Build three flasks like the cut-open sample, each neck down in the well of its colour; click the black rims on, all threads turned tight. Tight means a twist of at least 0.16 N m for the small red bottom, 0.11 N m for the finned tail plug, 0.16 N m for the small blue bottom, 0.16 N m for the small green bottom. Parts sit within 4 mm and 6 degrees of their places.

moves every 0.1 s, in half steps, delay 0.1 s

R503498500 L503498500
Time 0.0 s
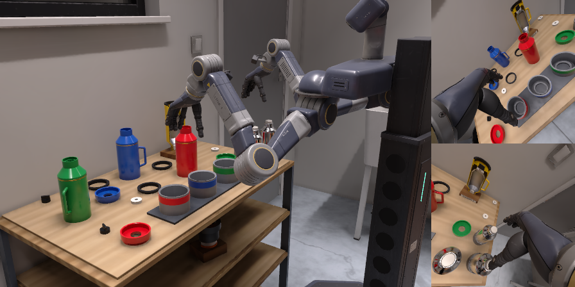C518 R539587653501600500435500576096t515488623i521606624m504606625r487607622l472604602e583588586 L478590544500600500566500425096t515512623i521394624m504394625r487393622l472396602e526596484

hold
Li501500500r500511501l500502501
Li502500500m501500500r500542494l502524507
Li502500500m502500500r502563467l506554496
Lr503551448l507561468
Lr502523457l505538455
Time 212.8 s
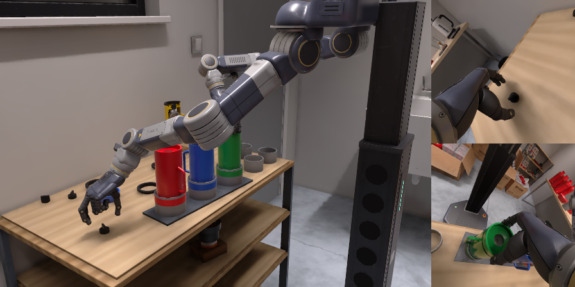C518 R512601591500600500556500417081t514497625i523595627m506591626r490543556l478542551e563548640 L416642504500600500587500549065t515493624i524413626m506413625r490460566l479461560e497565467

R502508504502542501500e531514522 Lt500488500i500512500m500512500
R502508504503582500500e565522544 Lt500490500i500512500m500512500
R502508504503598500500e581526548 Lt500491500i500512500m500512500
R502508504502602501500e585526543 Lt500493500i500506500m500505500
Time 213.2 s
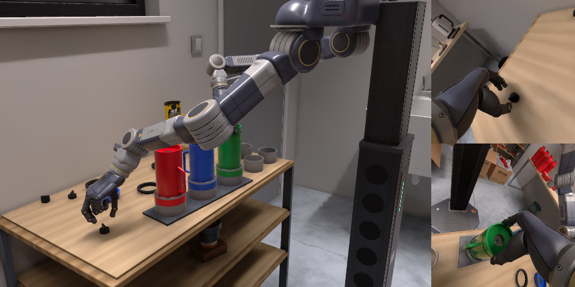C518 R511601591501600500518499402081t513497625i523595628m506592626r490543556l478542551e570550645 L416642504500600500587500549036t515479624i524428626m506428626r490460566l479461560e497565467

R503506502503602500500e584520537 Lt500498500i500504500m500504500
R505506503503600500500 Lm500501500
R506506502503596500500t504546497 Lt501492498i500506499m500506498r500500499l500500499
R507506500504594498500e544534500 Lt500498500i500500499m500501500r499500500l501500500
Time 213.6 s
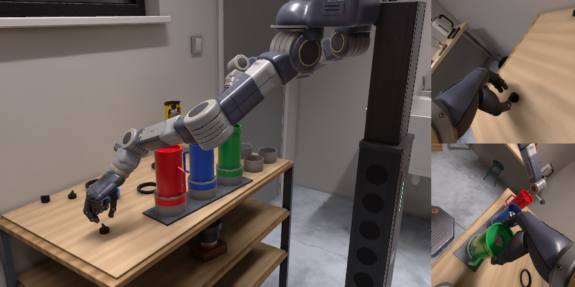C518 R511601591500600499446499416081t513497625i524595627m506592626r490543556l478542551e588555653 L416642504500600500587500549026t515475624i524434626m506433626r490460566l479461560e497565467

R506506502502592497500e529562479 Li500499500
R505506503502592497500 Lr500500501
R504506501502596497500
R506506499502600497500t505546497
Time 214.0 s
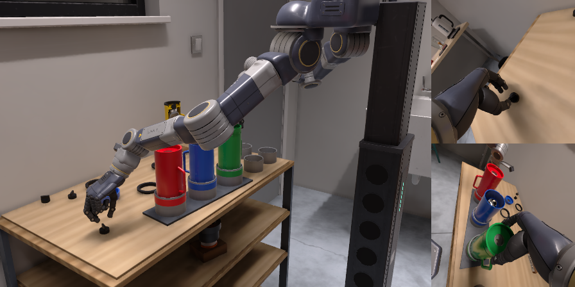C518 R511601591500600498407499462081t513497625i524595627m506592626r490543556l478542551e596565650 L416642504500600500587500549023t515472624i524434625m506434625r490460566l479461560e497565467

R504506501503602495500
R504506501502602494500e423522446
R506506499501602496500e416510443
R507504497501600496500
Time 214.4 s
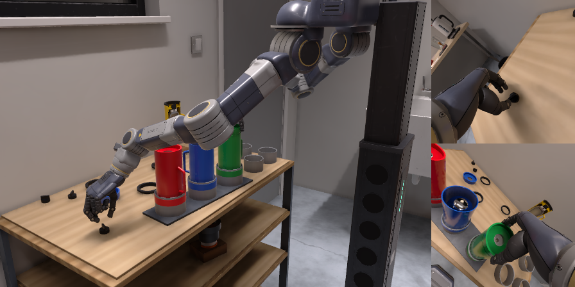C518 R511601592499600499411500545081t514497625i524595627m506592626r490543556l478542551e585572640 L416642504500600500587500549024t515473624i524434625m506434626r490460566l479461560e497565467

R506504495499586494500e430508436
R506504495498566496500e434462475
R505504496498552496500e426408511
R506504499498548496500e429392513
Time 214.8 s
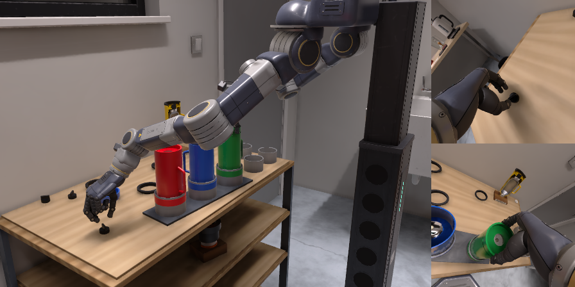C518 R511601591499600500451500587081t514498625i524595627m506592626r490543556l478542551e569571630 L416642504500600500587500549024t515473624i524434625m506434626r490460566l479461560e497565467

R506504499498540496500e450418501
R504504498497520498500
R504504498497506498500
hold
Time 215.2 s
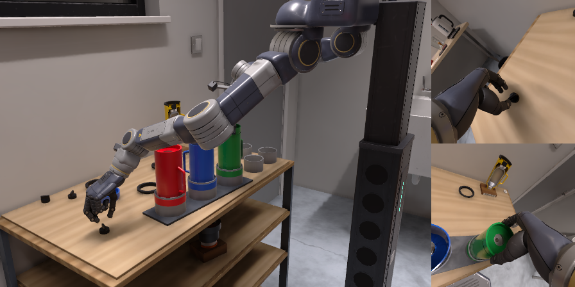C518 R511601592499600501472499596081t514498625i524595627m506592626r490543556l478542551e559554632 L416642504500600500587500549024t515473624i524434625m506434626r490460566l479461560e497565467

hold
hold
R503500495t503537500i499487502m500479498e496490502
R503498495t501514502i500495501m500492500e495482507
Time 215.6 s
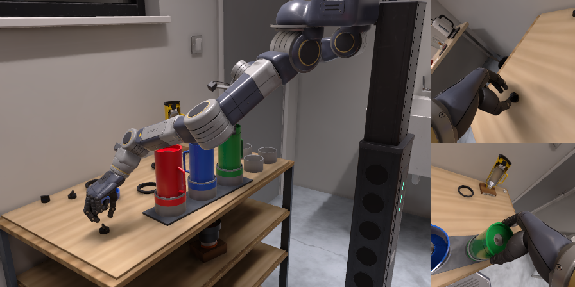C518 R511601592500600501472499596081t515498625i524595627m506592626r490543556l478542551e558554631 L416642504500600500587500549024t515473624i524434625m506434626r490460566l479461560e497565467

R504498498t500499500i500501500m500501500
Rt500498500i500501500m500502500
Rt500497500i500501500m500502500
Rt500497499m500503500
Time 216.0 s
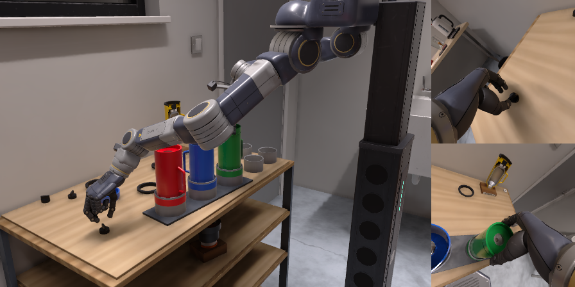C518 R511601591500600500472500596087t515494625i524598627m506595626r490543556l478542551e558552632 L416642504500600500587500549024t515473624i524434625m506434626r490460566l479461560e497565467

Rt500495499i500503499m500512500r500498504l500499501
R503500500498494499500t500496499i500506498r500499504l501498505
R502500501500458500500t500496499i500508497m500507499r500497504l501499504
R502500501500420500500i500509497r500499505l501499503e539466559
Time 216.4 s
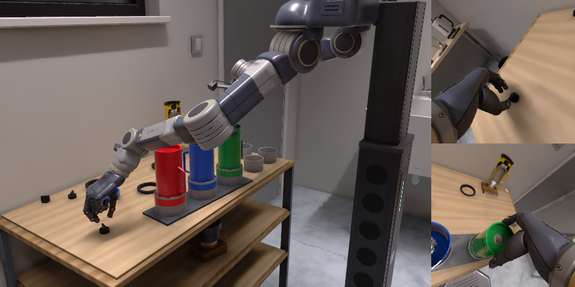C518 R511601591501600499466501594096t515490624i524600626m506606626r490541560l478540554e558552632 L416642504500600500587500549024t515473624i524434625m506434626r490460566l479461560e497565467

R504498501500402500500i500509497r500499505l501498503
R504498501500400500500i500504499r500501503l501498503e567458572
R504498501500400500500r500500502
R503498500498400499500i500498501r500500502l500500501e579456561
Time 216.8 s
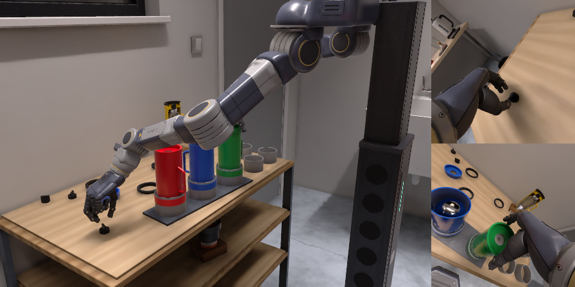C518 R512601591502600500412501547096t515488623i524608624m506606625r490540565l479538558e569544646 L416642504500600500587500549024t515473624i524434625m506434626r490460566l479461560e497565467

R503500500498402499500l500501501
R503500500500406500500e553446533
R502498501499420502500l500501501
R500496503497434500500
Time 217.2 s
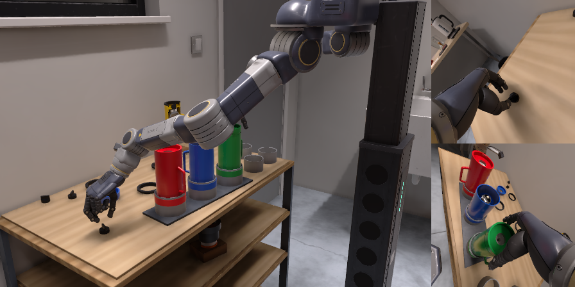C518 R512601591502600502403503476096t515488623i524606624m506606625r490540566l479539559e583533656 L416642504500600500587500549024t515473624i524434625m506434626r490460566l479461560e497564468

R500498503498440499500
R499498502500442500500
R500498500499442502500
R503498500499442502500e506566499
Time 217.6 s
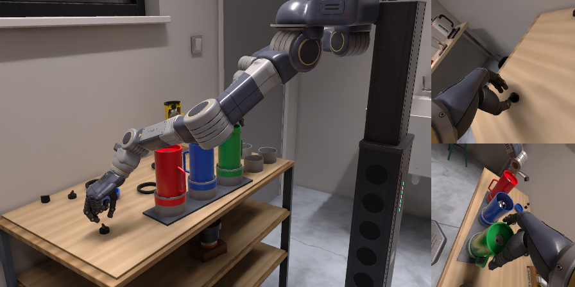C518 R511601591502600503424503435096t515488623i524606624m506606625r490540566l479539559e585525657 L416642504500600500587500549024t515473624i524434625m506434626r490460566l479461560e497564468

R503498500500436500500e503598492
R504500501500420500500e477590477
R504500501500406500500
R503500500500400500500
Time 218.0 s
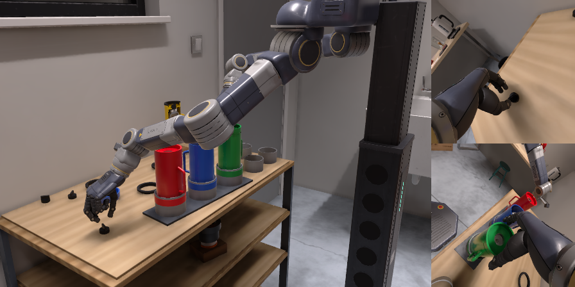C518 R512601592500600502469502405096t515488623i524606624m506606625r490540566l479539559e584542655 L416642504500600500587500549024t515473624i524434625m506434626r490460566l479461560e497565467

R501500498501400498500
R503500500501400498500e416484445
R504498501500410500500
R504496501502446501500
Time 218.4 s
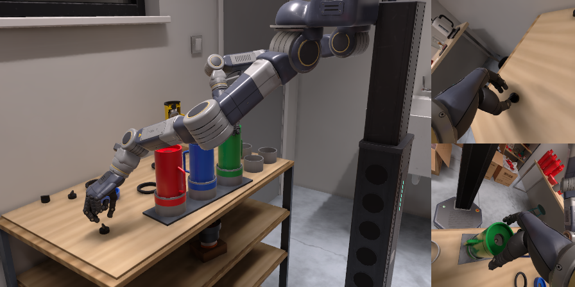C518 R511601591499600502543502410096t515488623i524606624m506606625r490540566l479539559e568544645 L416642504500600500587500549024t515473624i524434625m506434626r490460566l479461560e497565467

hold
hold
hold
hold
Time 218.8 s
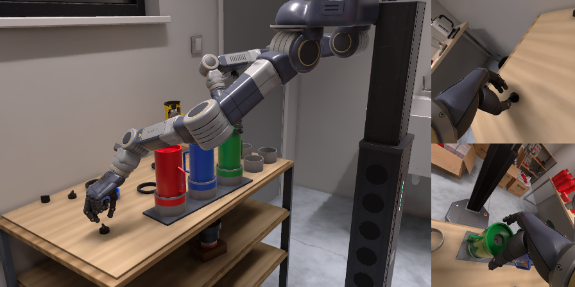C518 R512601591499600502556503417096t515488623i524606624m506606625r490540566l479539559e563542641 L416642504500600500587500549024t515473624i524434625m506434626r490460566l479461560e497565467

Rt500501500i500499500m500499500
Rt500505501i500495501m500495500
R503500500t500506501i500494501m500494500
Rt500506501m500494500
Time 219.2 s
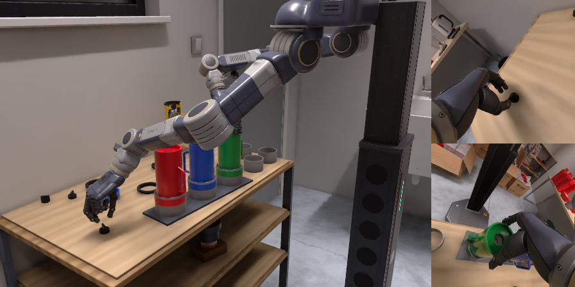C518 R511601591499600503556503417096t515490623i523599626m506603625r490540566l479539559e563542641 L416642504500600500587500549024t515473624i524434625m506434626r490460566l479461560e497565467

Ri500506498m500494500
Rt500500501m500495500
Rm500495500
Rm500495501
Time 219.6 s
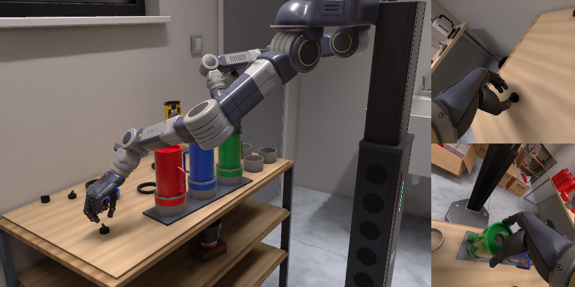C518 R511601591499600503556503417091t515492624i523600626m506597625r490540566l479539559e563542641 L416642504500600500587500549024t515473624i524434625m506434626r490460566l479461560e497565467

Rm500495500
Rt500509502i500499500r500500499
Rt501528503i500490502m500488499r500500497l500500498
Rt502545501i499482503m500480498l501500497
